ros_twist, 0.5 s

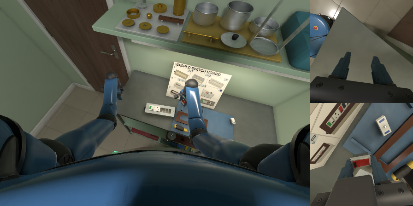R 535 -211 945, 0 0 -100, -86 -52 -1, 44. L 585 288 942, 0 0 -100, 99 15 0, 50. Base. Camera 95 2 1752, 47 1 -88, 2 -100 0

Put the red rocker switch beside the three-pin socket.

right_twist: {linear: {x: -0.031, y: 0.114, z: -0.001}, angular: {x: -0.01, y: 0.01, z: 1.71}}
right_gripper: {position: 0.030}
left_twist: {linear: {x: 0.000, y: 0.000, z: 0.000}, angular: {x: 0.00, y: 0.00, z: 0.00}}
left_gripper: {position: 0.050}
cmd_vel: {linear: {x: 0.000, y: 0.000}, angular: {z: 0.000}}
